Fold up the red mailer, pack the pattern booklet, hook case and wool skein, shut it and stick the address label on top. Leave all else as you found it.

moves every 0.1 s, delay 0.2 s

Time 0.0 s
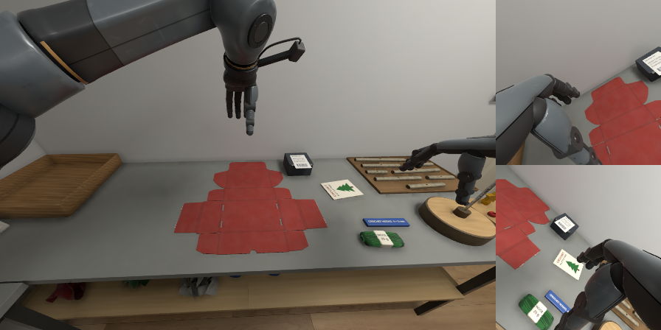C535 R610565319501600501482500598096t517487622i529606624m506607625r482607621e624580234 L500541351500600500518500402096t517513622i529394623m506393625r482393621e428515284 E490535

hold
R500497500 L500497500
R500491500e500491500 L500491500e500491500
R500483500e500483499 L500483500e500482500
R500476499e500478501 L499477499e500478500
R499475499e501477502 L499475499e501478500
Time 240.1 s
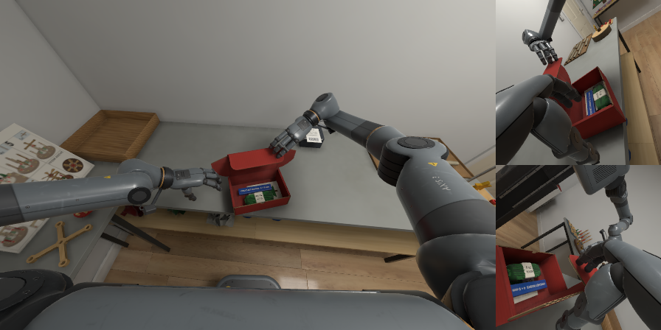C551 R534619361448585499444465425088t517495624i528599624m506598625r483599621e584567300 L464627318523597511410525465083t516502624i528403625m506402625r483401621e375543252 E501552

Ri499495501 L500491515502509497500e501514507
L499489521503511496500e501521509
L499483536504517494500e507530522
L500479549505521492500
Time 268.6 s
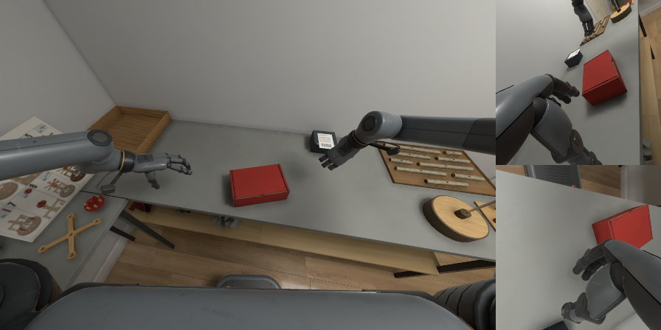C552 R589627358529576559429558460047t517515624i526578625m506578624r485579621e617534271 L434623329519598509413521456096t517514621i529392623m506391624r482391620e376531249 E501552

R518505525510474478500t500503500m500497500r500497500
R516509524509477482500t500502499i500497499m500499500
R512515523507484487500t500510498i500494498m500497499
R509524522504491492500t500501500i500499500m500499500
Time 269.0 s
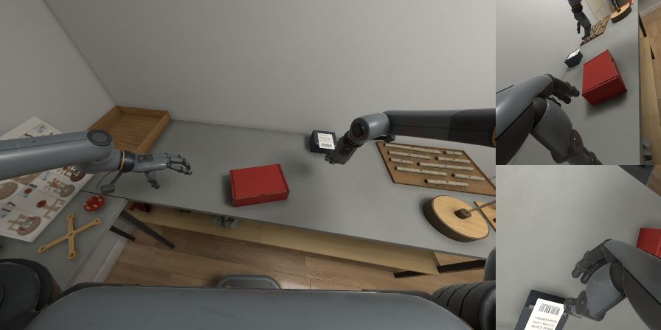C552 R597629370522555580473583451033t517521624i526571625m506571624r485572621e613533277 L434623329519598509413521456096t517514621i529392623m506391624r482391620e376531249 E501552

R506532521501496497500t500504500i500498500m500498500
R504533518t500496501i500503501m500501501
R503527514
R501517508
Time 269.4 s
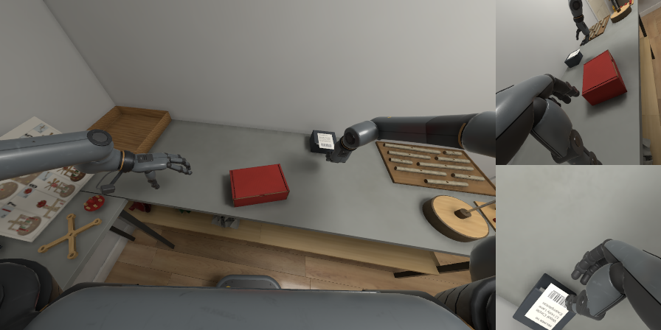C551 R600638381515547587493588453027t517526623i525568624m506570624r485571621e609542285 L434623329519598509413521456096t517514621i529392623m506391624r482391620e376531249 E501552

R500507502
hold
hold
hold
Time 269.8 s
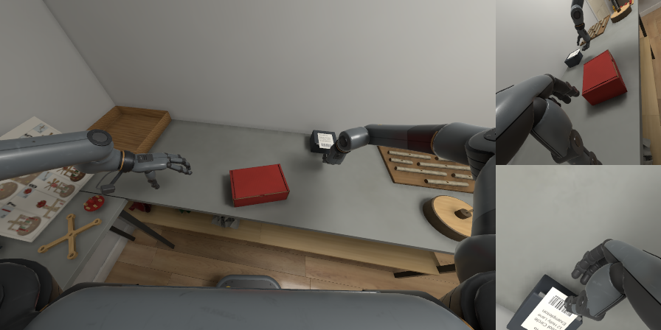C552 R601646385515547587493588453030t517523624i526570625m506570625r485571621e606549288 L434623329519598509413521456096t517514621i529392623m506391624r482391620e376531249 E501552

R499503506
R497506512
R496508517500499500500
R496508520t500503500i500497500m500496500r500498500
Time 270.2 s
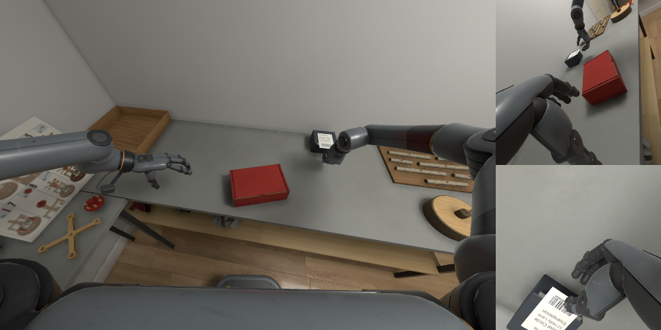C551 R601647386515547587492588454030t517523624i526570625m506570625r485571621e605550289 L434623329519598509413521456096t517514621i529392623m506391624r482391620e376531249 E501552

R498506521t500505500i499494500m500494500r500496500
R501503519t500505500m500494500r500496500
R502501512t500504500i499494500m500494500r500496500
R501500505t500504500i499494500m500494500r500496500
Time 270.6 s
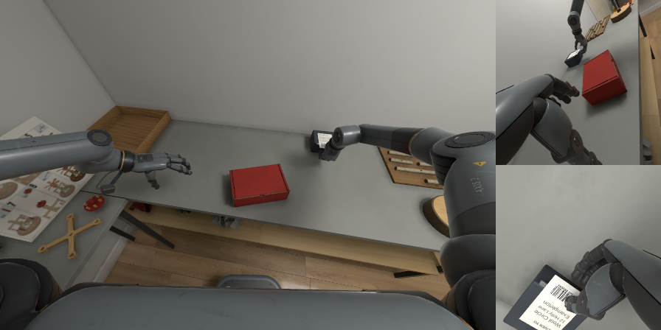C552 R600650394514547587493588453025t517525624i525567625m506567625r485569621e599558293 L434623329519598509413521456096t517514621i529392623m506391624r482391620e376531249 E501552

Rt500504500i499494500m500494500r500496500
Rt500504500i499494500m500494500r500496500
Rt500504500i499494499m500494499r500496500
Rt500504500i499493499m500494499r500496500
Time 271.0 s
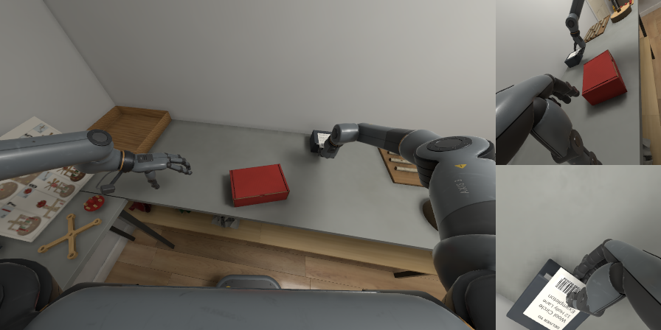C552 R600651397514547587493588453013t517531624i525560625m506560625r486564621e597561294 L434623329519598509413521456096t517514621i529392623m506391624r482391620e376531249 E501552

Rt499504500m500495500r500496500
R500499500t499504500m500497500r500496500
R500497500t500505500i500499500r500495500
R500494499t500503499r501493500
